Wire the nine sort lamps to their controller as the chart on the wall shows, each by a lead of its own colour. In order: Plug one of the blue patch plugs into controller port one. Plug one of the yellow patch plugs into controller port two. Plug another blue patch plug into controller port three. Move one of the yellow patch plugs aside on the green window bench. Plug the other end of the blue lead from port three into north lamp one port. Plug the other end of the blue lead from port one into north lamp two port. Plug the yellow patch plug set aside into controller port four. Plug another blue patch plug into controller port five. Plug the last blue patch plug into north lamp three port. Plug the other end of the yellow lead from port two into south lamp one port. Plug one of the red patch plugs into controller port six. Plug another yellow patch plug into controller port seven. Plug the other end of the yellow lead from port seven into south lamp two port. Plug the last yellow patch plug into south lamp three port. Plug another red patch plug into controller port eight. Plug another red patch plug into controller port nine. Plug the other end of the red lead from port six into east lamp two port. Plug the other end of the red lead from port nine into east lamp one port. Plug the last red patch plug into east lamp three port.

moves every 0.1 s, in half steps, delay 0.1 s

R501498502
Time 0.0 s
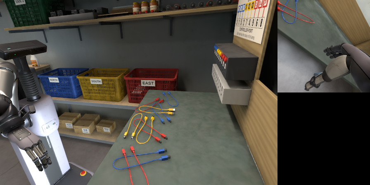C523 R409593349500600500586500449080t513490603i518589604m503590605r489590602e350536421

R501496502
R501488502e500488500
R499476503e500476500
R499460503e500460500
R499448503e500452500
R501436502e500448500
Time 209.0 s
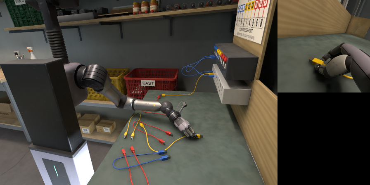C523 R557626405563573474496470405000t517531603i513550604m506537558r492534551e464607475

R498438501t498511496i502487495r500500498
R498452501t498507498i502490497m500500497r500500498
R498470501r500500498
Rm500500498r500501498
Rt499511497i502488496m500501498
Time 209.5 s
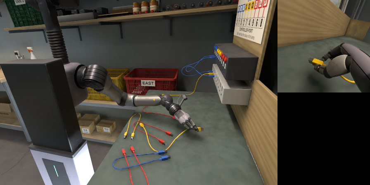C523 R557617405563573474496470405002t515529604i514550605m506537554r492534548e466604477

hold
hold
Rt500511496r500501499
hold
R500500500
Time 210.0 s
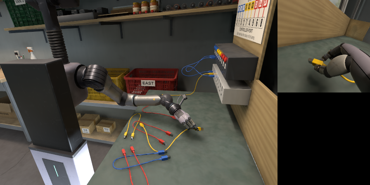C523 R557617405563573474496470405002t515530604i514550605m506538553r492535547e466604477

hold
hold
hold
R500486500504500495500t501511496i501488496r500501500
R503470501508502490500
R505444501518506483500e523476515
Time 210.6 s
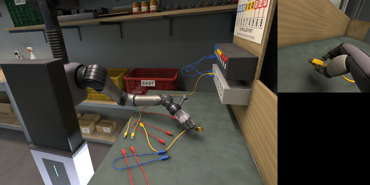C523 R558616405564573475495471404002t515530604i513551605m506538553r492536547e466604478

R509418504525510476500e535464519
R513392502534512468500e547448524
R515376502539514463500e556432525
R518366503541512459500e561422524
R518362503543512458500t501510497e561416520
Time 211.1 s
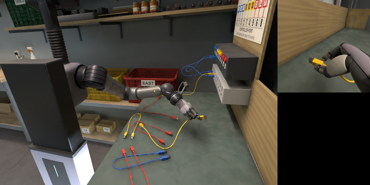C523 R561596406576563484484494401001t516530604i513551605m506538553r492536547e476592483

R514360504543510458500t501513495i502485494e557412517
R510362506544508460500t501515494i503483493e550408514
R495366512543506463500t502518492i504480491e539410514
R481370518543504463500t501521491i504478490e523412519
R461376528542502466500t501523489i505476488e505414527
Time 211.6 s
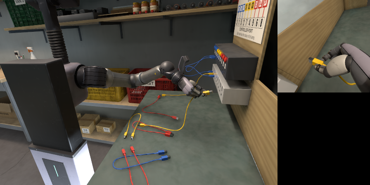C523 R564567408591542496481531407000t517531603i513550605m506538553r492536547e485574486

R444382535541502467500i505475487e491418528
R431386541540500469500t499516494i503481492e478422534
R425388542539498472500t499512496i503484494e471420533
R423388543540496474500t499515494i502481492e472416528
R424390545541494478500t500519492i500478490e468414524
